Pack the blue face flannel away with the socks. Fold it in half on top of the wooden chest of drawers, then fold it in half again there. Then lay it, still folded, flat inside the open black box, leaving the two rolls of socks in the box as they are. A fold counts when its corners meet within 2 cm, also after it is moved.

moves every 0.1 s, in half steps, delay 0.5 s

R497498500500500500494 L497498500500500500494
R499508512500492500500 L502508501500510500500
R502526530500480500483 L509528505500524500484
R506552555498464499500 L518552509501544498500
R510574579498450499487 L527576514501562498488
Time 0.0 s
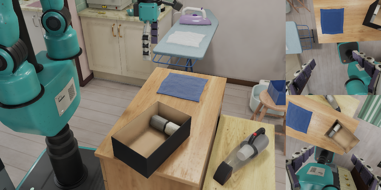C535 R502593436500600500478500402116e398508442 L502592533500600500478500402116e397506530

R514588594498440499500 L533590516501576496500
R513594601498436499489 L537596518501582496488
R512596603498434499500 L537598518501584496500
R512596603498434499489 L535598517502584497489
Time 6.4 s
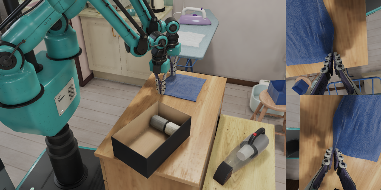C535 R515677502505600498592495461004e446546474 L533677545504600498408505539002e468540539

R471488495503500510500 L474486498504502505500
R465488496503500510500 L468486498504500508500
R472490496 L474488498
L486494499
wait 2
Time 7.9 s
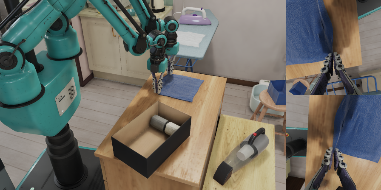C535 R511674502500600499592500460004e445543473 L529674544500600500408501540002e466537538

R587496456 L595498449501502498500
R575516462 L584520456
R562530469 L569532463
R550536475 L556540470
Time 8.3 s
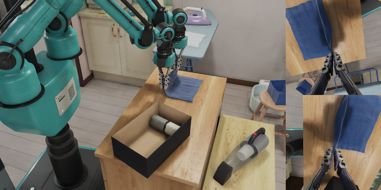C535 R519664495500600500590500457004e444539468 L539663537500600500410499543002e463534534

R541538479 L548544474
R537536481 L543542477
R531532483 L536536480
R520520487 L523522487
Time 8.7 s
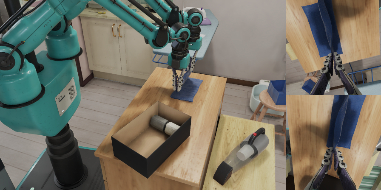C535 R534664488499600500590501456004e449545464 L554663529499600501410499544002e469541530

L510510493
hold
R498498499
R498498499
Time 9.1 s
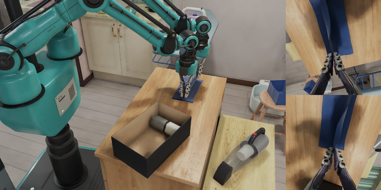C535 R541671485499600500590500456004e455553463 L563671525500600501410500544002e475550528

hold
hold
R498492499500500500511 L498492499500500500514
R498482499500500500513 L498484499500498500516
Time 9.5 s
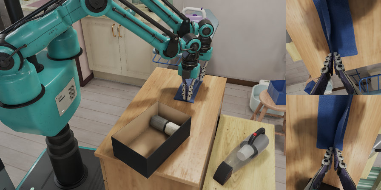C535 R543673484500600500590500456004e457556462 L565673524500600501410500544002e478555527

R502446494500502500500 L505456496500488500500
R500410490501504498517 L511432496500476500506
R493392487501508498500 L510436497500454500500
R479394484501512498504 L505456504500434500505
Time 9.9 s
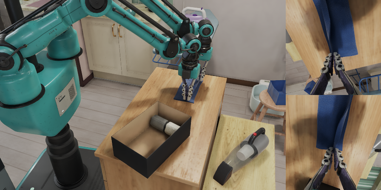C535 R543673484500600500590500456004e457557462 L565673524500600501410500544002e478555527

R469402481500514500500 L501478506498420499500
R462408473500516500504 L500488510498416499505
R452410458500518500500 L498492509497416500500
R439416438500522500500 L497492508499420502500
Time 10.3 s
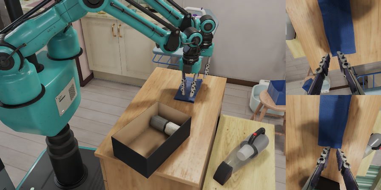C535 R544664483500600500589500455022e455553462 L567666524500600500407500536025e476552527

R426430415502524501500 L495494506498434503500
R420448398502524501500 L496496505498450503500
R417462385500524500500 L496500505498464503500
R415470381499524502503 L496500505498472503500
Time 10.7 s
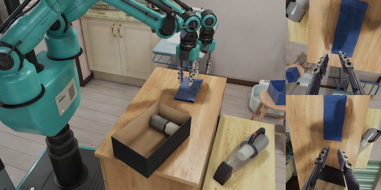C535 R540650480500600500586500449030e447541459 L567663525500600500400500498036e475550528

R413474380499524502500 L495502506498476503500
R413476380499524502504 L495500506498476503500
R413476380499524502500 L494500505498476503500
R416476380499524502500 L495500504498478503500
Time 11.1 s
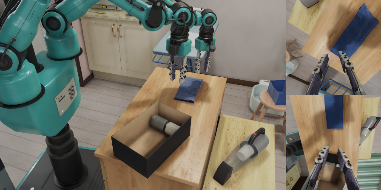C535 R527637466500600501578500437030e436528452 L567663526499600498410498457036e475550529

R416476380500524500500 L495500504496478502500
R416476380500524500500 L496502505496478502500
R413476380499524502500 L495500506498476503500
R413474380499524502503 L495500506498476503500
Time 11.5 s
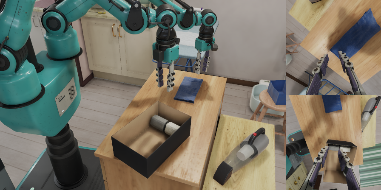C535 R513633446500600501568500427034e425519445 L567663527497600496417495444036e476551530

R413474380497526500500 L496500505498476503500
R416476380497526500500 L496502505496478502500
R416476380497524500500 L495502506496478502500
R416476380499524502500 L495502506498478503500
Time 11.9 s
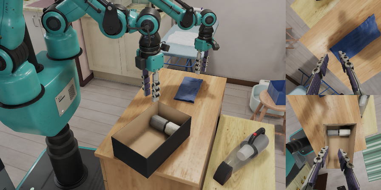C535 R500630426501600501557501418034e413513439 L566664528496600494425493434036e476552531

R416476380499524502500 L495500506498476503500
R414476378499524502500 L495500504496476505500
R414474378499524502500 L494500505495476504500
R416474380499524502503 L494502505496478502500
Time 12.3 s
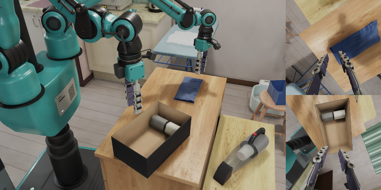C535 R486626407501600501544500410037e402510436 L566665529495600492435491424036e477553532

R416474380497524500500 L495502506498478503500
R420476385497522500500 L495502506498478503500
R430480401497520500500 L496500505498480503500
R444484422499516502500 L496500505499484502500
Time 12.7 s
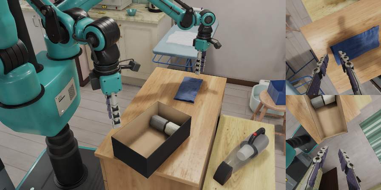C535 R472622387501600501532501405037e395508434 L565666530494599489446488416036e477553533

R465488453
R483492477
hold
hold
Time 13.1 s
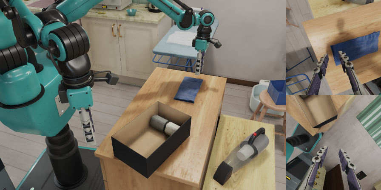C535 R460619370501600501520501402040e391508432 L565666531494599487456486411036e477554534

hold
hold
hold
R499498502
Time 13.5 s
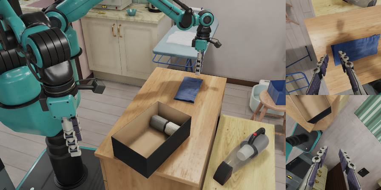C535 R453617359501600501513501401040e391508430 L564667531494599486463485408036e477554535

L498496503
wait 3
L494510488497500500500
L490522477
L490536474
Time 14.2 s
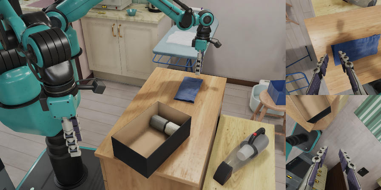C535 R453617359500600501513501401040e391508430 L564667531494599486463485408036e477554535

L491540483
L495540491
L497536498
hold
L499510502
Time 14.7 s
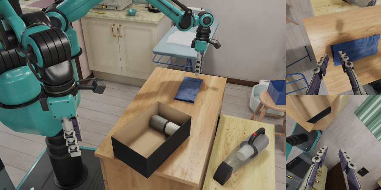C535 R453617359500600501513501401040e391508430 L564668530494599485463484409036e477554535

hold
hold
hold
L496506495499500502490
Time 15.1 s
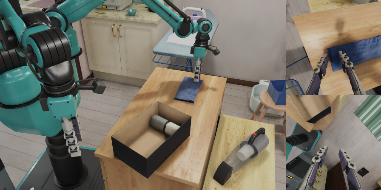C535 R453617359500600501513501401040e391508430 L563675528494599485463484409036e479558534

L496506492499500502490
L493506490499500502490
L494508488497500500490
L493508487497500500490
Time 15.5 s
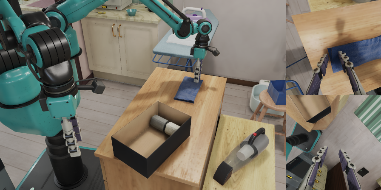C535 R453617359501600501513501401040e391508430 L563676528494599485463484409036e480559534

L494508485497500500490
L494508485
L496508489499500502490
R499498502 L498506496500500500491
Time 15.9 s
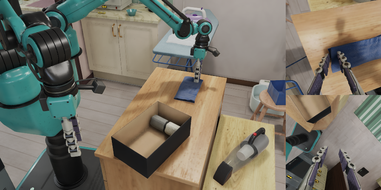C535 R453617359501600501513501401040e391508430 L563676527494599486463485408026e479559533

L498506499500500500491
hold
hold
hold
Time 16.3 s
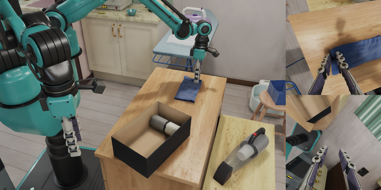C535 R453617359501600501513501401040e391508430 L562676526494599485463484409017e479558533

L499506502
hold
hold
L500492503
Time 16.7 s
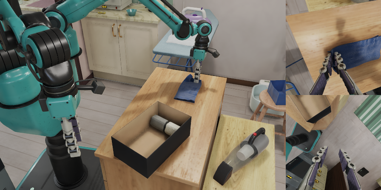C535 R452617359501600501513501401040e391508430 L562676525494599485463484409008e479558532

L499480504
L501468506
L499464504500500500495
L499470502
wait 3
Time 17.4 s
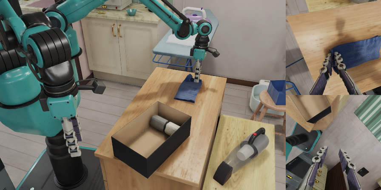C535 R453617359500600501513501401040e391508430 L562675525494599485463484409007e479558532

hold
hold
hold
L501502506501500498510
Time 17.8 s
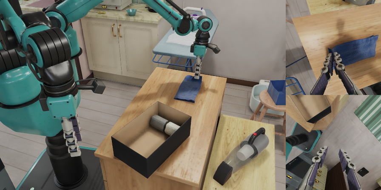C535 R453617360501600501513501401040e391508430 L562671526494599485463484409003e478555533

L501504511501500498527
L503502515
L503496515500500500535
L503494512
L501494511
L501494508501500498500
hold
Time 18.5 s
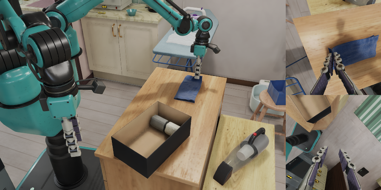C535 R453617359500600501513501401040e391508430 L562672526494599485463484409005e478555533

L499496502
hold
hold
L504490518497500500500
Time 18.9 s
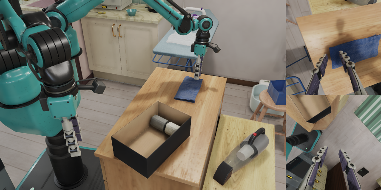C535 R453617360500600501513501401040e391508430 L563671528494599485463484409040e478556534

L509484537496500502500
L510484566486500505500
L507490586478500509500
L503498598471498511500
L499504600469500511500
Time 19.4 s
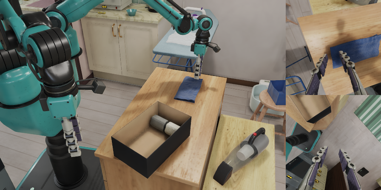C535 R453617360500600501513501401040e391508430 L563671529495599486463485408040e478555534

L497504586471500511500
L497502566478500509500
L498500539486500505500
L498498519
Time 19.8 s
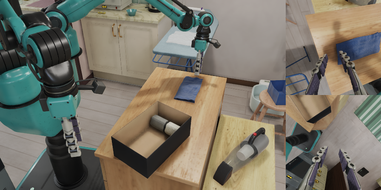C535 R453617359501600501513501401040e391508430 L564670535493598482463480409040e479558540

hold
hold
hold
L501498498500500500489
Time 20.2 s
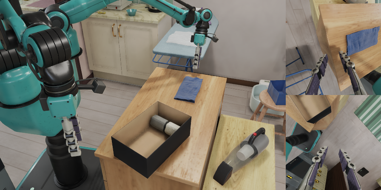C535 R453617360501600501513501401040e391508430 L565670552486592464465462414040e481569551

L505500496500500500472
L510502493
L513502493500500500467
L513502493
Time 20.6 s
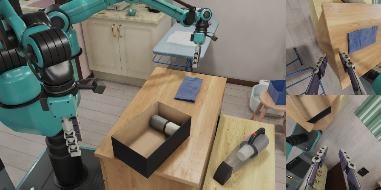C535 R453617360500600501513501401040e391508430 L565671555485591462466459416040e481572553

L509502495
hold
L501498498
hold
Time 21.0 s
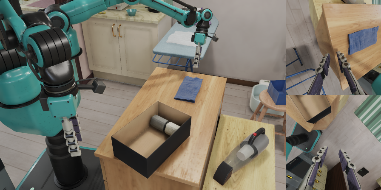C535 R453617360500600501513500401040e391508430 L566671554485591462466459416013e481573553

hold
hold
L496488476510500497517
L493478450518500493540
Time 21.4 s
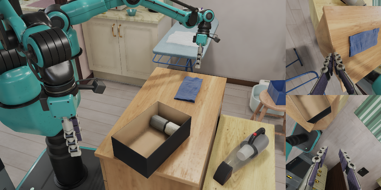C535 R453617360500600501513501401040e391508430 L568672553485591462466459416004e482576552

L490468414531500489540
L485464392539500485540
L481476377543500483530
L478494374542500482529
L478520387535500484500
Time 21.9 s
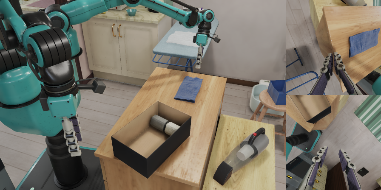C535 R453617360500600500513500401040e391508430 L568672552485592464466461415011e482575552

L480538411527500488500
L486546446518500493500
R499496502 L494544475
L498530493
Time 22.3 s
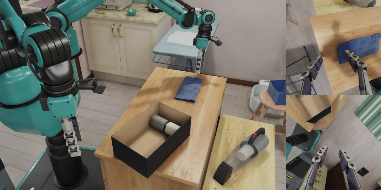C535 R453617360500600501513500401040e391508430 L566668534493599485463483409079e479558539

L498514499
hold
hold
hold
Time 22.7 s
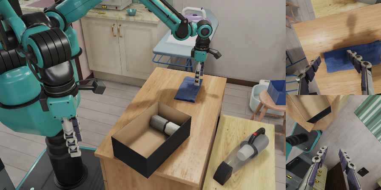C535 R453617359500600501513501401040e391508430 L563674520500600500463500407088e477554526

hold
hold
hold
L499498502
hold
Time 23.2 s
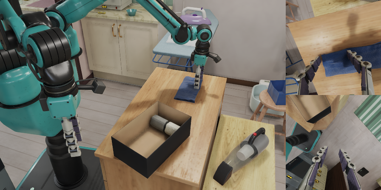C535 R453617359500600501513501401040e391508430 L563677520500600500463500407088e478556525

hold
L497496498500500500493
L495494496500500500486
L495492494
L495492491500500500478
L495494491
L495496491500500500493
L495496491
L493494492
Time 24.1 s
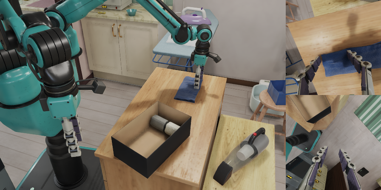C535 R453617359500600501513501401040e391508430 L563677519500600500463500407087e478556525

hold
L497496498
hold
hold
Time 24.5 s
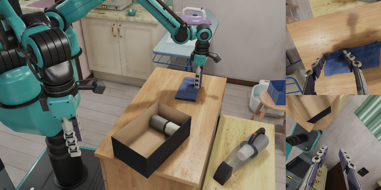C535 R453617359500600501513501401040e391508430 L562676518500600500463500407062e478555524

hold
L501494506500500500509
L503486512
L503472525
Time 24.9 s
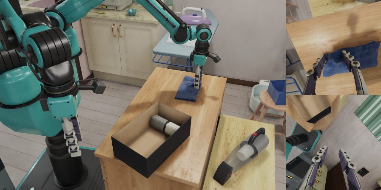C535 R453617359500600501513501401040e391508430 L562675517500600500463500407058e477554524

L503460538497500500490
L507460556488500503479
L510470566480502507471
L512482567478502509500
L510490556480502507500
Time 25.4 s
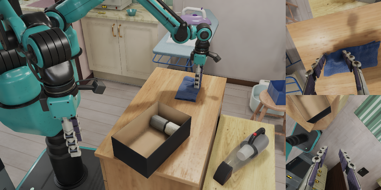C535 R453617359500600501513501401040e391508430 L562675517500600500463500407067e477554524

L505494536486500505500
hold
hold
hold
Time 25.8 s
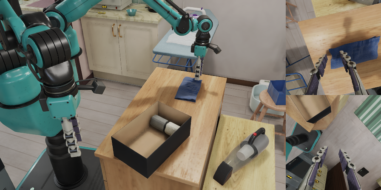C535 R453617359501600501513501401040e391508430 L563669526497600493462492408037e476552529

hold
L487502480504504498506
L475508463510508497509
L469518451511510496500
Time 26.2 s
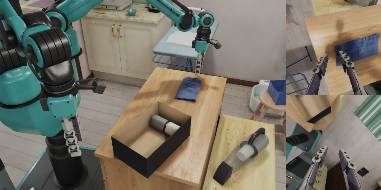C535 R453617360500600501513501401040e391508430 L565669532494599485463484409038e478555535

L472528458511510496500
L482538474
L491540488
L497528498
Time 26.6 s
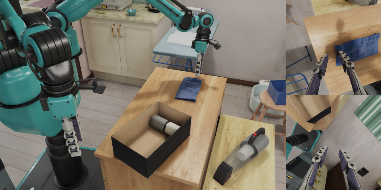C535 R453617360500600501513500401040e391508430 L564669531495599486462485409038e478555535

hold
hold
L499506502
hold
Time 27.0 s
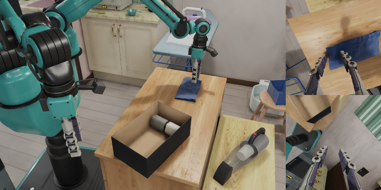C535 R453617359500600501513501401040e391508430 L560673525496600492457491410047e477553530

hold
L498504499499500502490
L496504495496500502490
L495504494495500504490
L493504490493500502500
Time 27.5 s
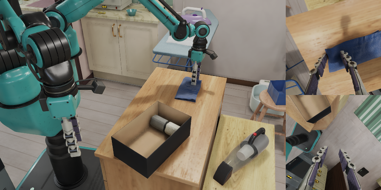C535 R453617359501600501513501401040e391508430 L560676524496600492457491410047e478555530

L495504491492500504490
L493506490488500506490
L493506490487500507490
L493506490487500507490
L493506487489500504490
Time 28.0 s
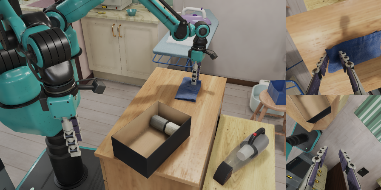C535 R453617359501600501513501401040e391508430 L559676523495599491457490410038e478555530

L493508487493500502490
L493506490496500502491
L495506491496500502491
L498504496499500502493
